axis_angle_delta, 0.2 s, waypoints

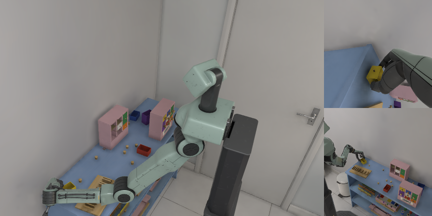R 699 111 38, -19 -61 -77, 96 -29 0, 27, tips 20 24 148, 20 89 150, 8 53 77, -14 50 69. Base. Camera -113 918 1375, 27 -77 -57, -92 -38 8

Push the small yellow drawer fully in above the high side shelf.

position: -0.4 -1.6 1.9; rotation: 0.12 0.07 0.99 3.5; gripper: 1.2; thumb: 0.2 2.2 -0.5; index: 0.4 -2.2 -0.5; middle: 0.0 0.1 -0.1; ring: 0.0 0.1 -0.1
